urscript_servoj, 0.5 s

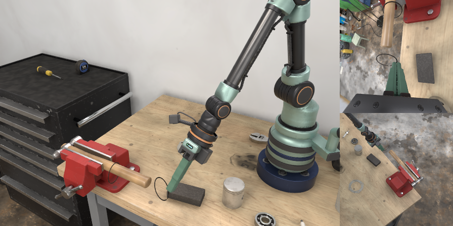R joints -11 8 142 -1 -121, 385 71 97, 50 9 -86, -63 -64 -44, 0. Camera 517 614 618, -20 -85 -48, -97 23 -1
servoj([-0.1834, 0.1463, 2.4740, -0.0148, -2.1165])
rq_move(254)

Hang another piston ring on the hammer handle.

servoj([-0.0813, 0.2515, 2.4213, -0.1730, -2.1815])
rq_move(255)
